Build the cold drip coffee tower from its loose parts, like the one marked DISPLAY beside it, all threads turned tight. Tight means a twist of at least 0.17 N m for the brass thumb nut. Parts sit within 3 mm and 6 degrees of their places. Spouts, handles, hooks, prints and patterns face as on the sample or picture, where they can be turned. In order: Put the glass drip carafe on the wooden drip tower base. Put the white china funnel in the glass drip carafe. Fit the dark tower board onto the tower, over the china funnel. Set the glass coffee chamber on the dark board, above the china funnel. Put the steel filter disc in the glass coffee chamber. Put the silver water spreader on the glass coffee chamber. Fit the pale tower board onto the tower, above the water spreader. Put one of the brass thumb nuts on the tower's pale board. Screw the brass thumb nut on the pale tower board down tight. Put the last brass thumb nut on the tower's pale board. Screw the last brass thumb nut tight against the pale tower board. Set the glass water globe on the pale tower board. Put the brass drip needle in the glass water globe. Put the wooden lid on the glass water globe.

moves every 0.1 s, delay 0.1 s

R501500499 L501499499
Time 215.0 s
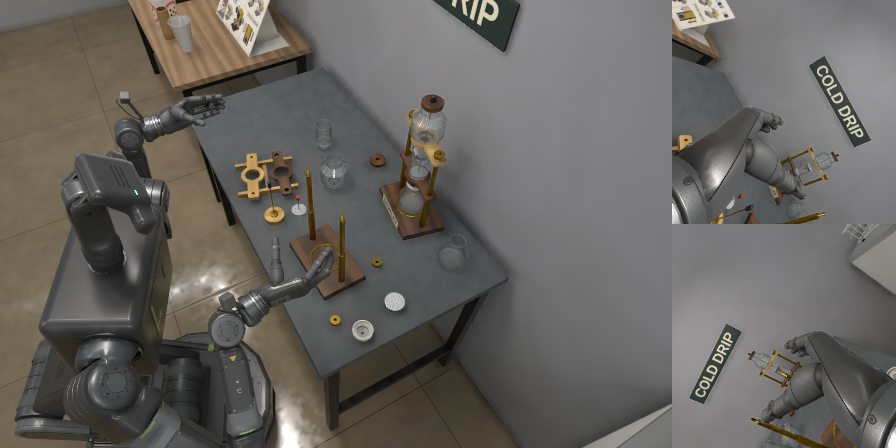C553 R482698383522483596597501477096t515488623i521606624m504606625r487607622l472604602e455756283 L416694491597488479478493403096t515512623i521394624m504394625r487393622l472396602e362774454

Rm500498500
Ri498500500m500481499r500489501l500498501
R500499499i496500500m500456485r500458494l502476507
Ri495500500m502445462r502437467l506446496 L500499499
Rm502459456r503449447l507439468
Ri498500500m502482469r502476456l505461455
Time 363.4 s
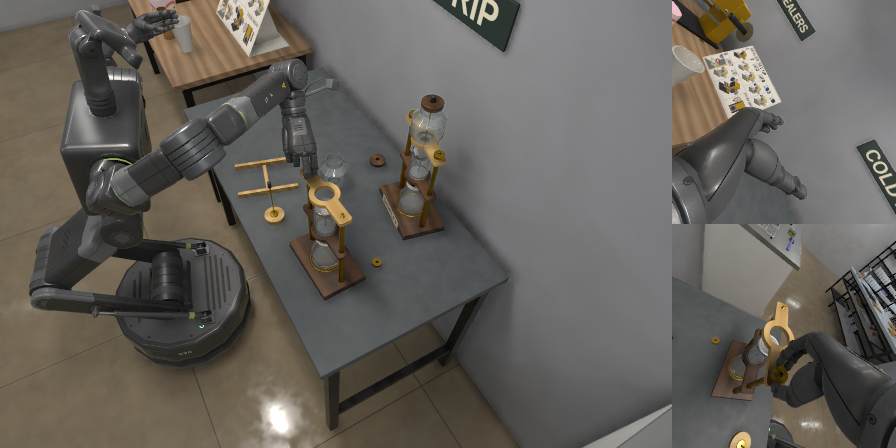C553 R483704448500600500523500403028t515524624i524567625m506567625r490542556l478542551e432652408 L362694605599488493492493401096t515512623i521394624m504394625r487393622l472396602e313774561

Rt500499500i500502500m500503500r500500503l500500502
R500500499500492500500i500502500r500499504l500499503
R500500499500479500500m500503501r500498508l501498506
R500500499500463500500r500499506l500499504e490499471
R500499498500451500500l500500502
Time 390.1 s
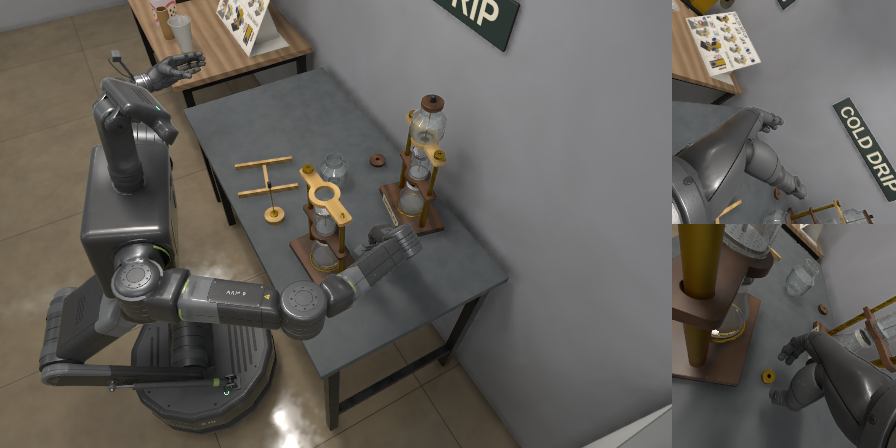C553 R531769426500600500475500597045t515517624i524577625m507577625r490540566l478539560e483711353 L396695543599488492491493401096t515512623i521394624m504394625r487393622l472396602e347774498

hold
R500499499
hold
hold
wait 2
R499499498
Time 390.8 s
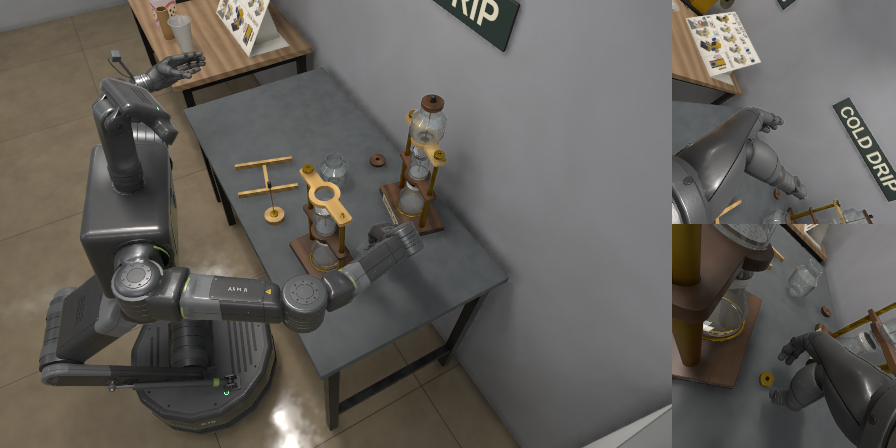C553 R531770428500600500473500596045t515517624i524577625m507577625r490540566l478539560e483712357 L396694543599488492491493401096t515512623i521394624m504394625r487393622l472396602e347774498

hold
R499498498
hold
hold
hold
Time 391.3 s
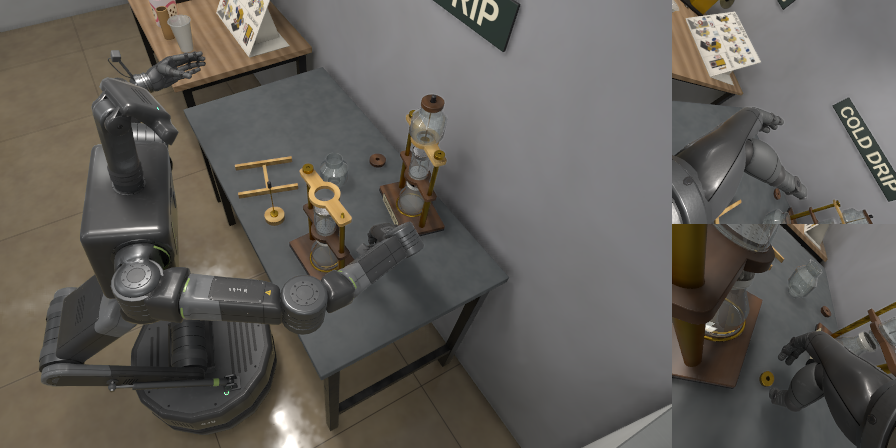C553 R531770428500600500473500596045t515517624i524577625m507577625r490540566l478539560e483712356 L395694543599488492491493401096t515512623i521394624m504394625r487393622l472396602e347774498

R499504500
R499509500
R500516499
R500518499500500499500
R500520499
R500518499t500503500i500498500m500498500e499507504
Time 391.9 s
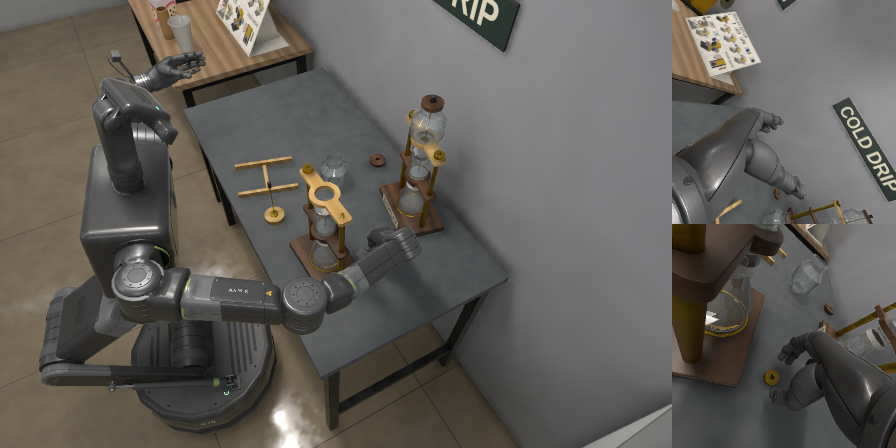C553 R531776428500600500473500596045t515517624i524577625m507577625r490540566l478539560e483715357 L396694543599488492491493401096t515512623i521394624m504394625r487393622l472396602e347774498

R500515499t500505500i500495500m500496500
R499511499m500496500
Rt500504500i500495500m500496500
Rt500504500i500496500m500496500
R500499499i500495500m500496500
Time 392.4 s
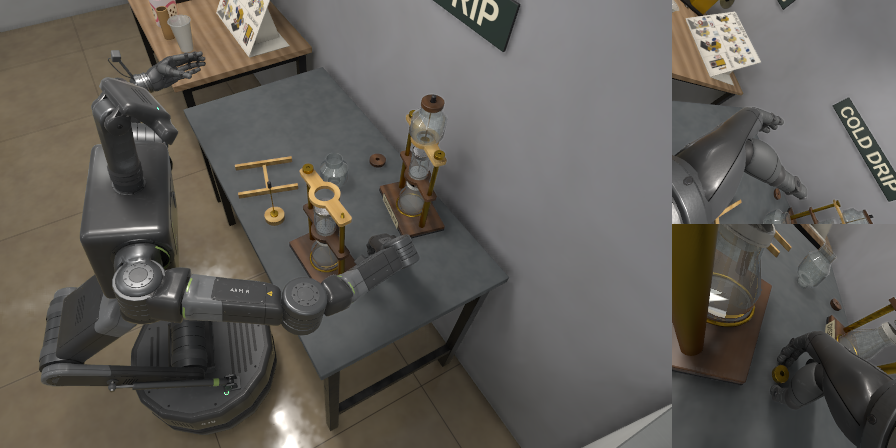C553 R531783428500600500473500596036t515521624i524572625m507573625r490540566l478539560e482718358 L396694543599488492491493401096t515512623i521394624m504394625r487393622l472396602e347774498

Rt500503500i500496500m500496500
Rt500503500i500496500m500496500
Rt500503500i500495500m500496500
Rt500504500m500496500
Rt500504500i499500500m500496500
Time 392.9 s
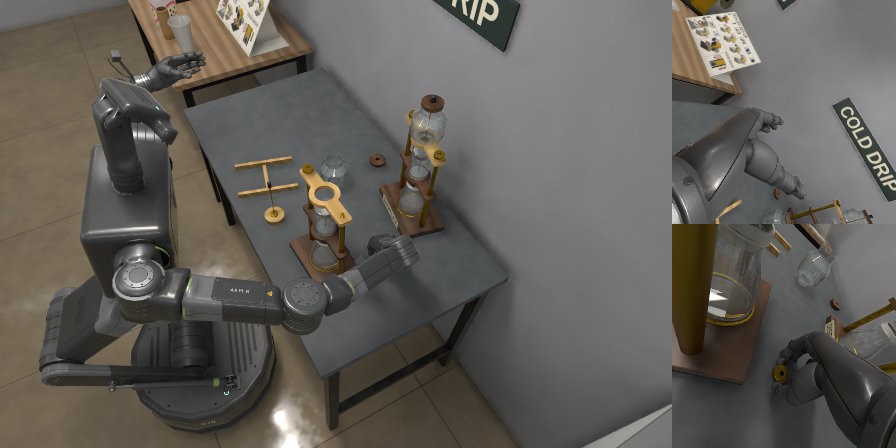C553 R531783428500600500473500596025t515526624i524566625m507567625r490540566l478539560e482718358 L395694543599488492491493401096t515512623i521394624m504394625r487393622l472396602e347774498

Rt500499500m500496500
Rt500502500i499498500m499500500
Rt501506499i500495499m500499499r500500499l501500499
Rt501510498i500495499m500498499r500500497l501500497
hold
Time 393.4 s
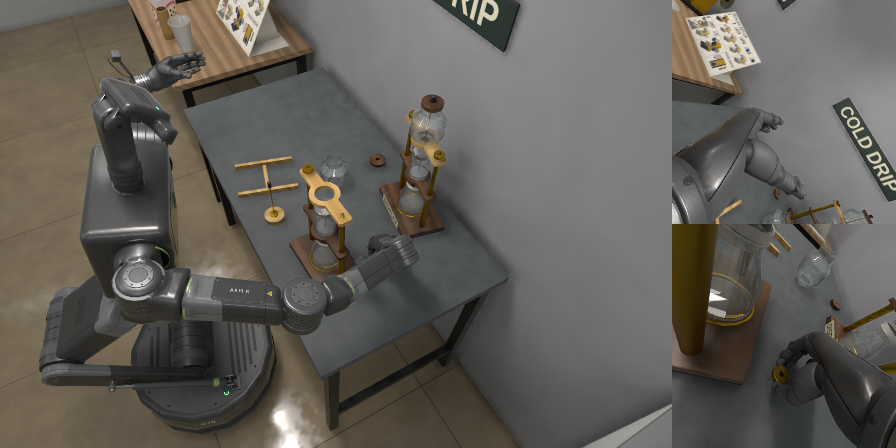C553 R531783428500600500473500596023t515526625i524564626m506564625r490540566l479539560e482718358 L395694543599488492491493401096t515512623i521394624m504394625r487393622l472396602e347774498

R500496499t501510498i499495499m500496499r500500497l501500497
R500489499i499494499r500500497l501501497
R500478498
R499468495r500500497l500500498
R498459490500502500500t501510497i499493498r500500497l500500498e502477481
